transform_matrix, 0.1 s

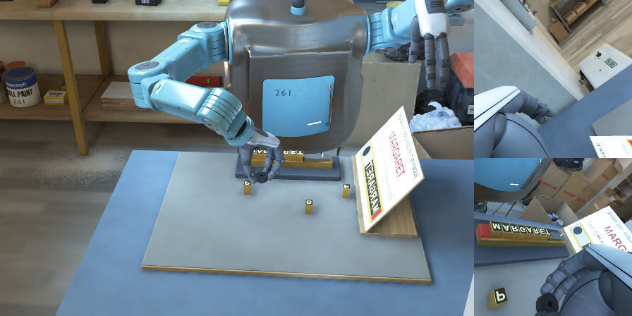R 553 -151 85, 0 -1 -100, -43 90 -1, 20, tips 15 29 124, 24 63 125, 6 65 125. L 627 149 347, 0 0 -100, -100 0 0, 96, tips 15 12 123, 21 -106 124, 4 -106 125. Camera 1634 -278 816, -84 6 -53, 9 100 -3
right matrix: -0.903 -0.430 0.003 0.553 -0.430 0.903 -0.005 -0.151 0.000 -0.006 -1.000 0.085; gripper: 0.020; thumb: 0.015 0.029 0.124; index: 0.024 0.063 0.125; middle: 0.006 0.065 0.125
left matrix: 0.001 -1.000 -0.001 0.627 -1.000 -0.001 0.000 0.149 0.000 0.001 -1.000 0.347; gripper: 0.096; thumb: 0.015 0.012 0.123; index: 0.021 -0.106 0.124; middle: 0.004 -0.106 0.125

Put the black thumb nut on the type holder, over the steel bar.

right matrix: -0.680 -0.733 0.003 0.519 -0.733 0.680 -0.008 -0.099 0.004 -0.007 -1.000 0.106; gripper: 0.005; thumb: 0.017 0.039 0.121; index: 0.023 0.058 0.124; middle: 0.006 0.059 0.123
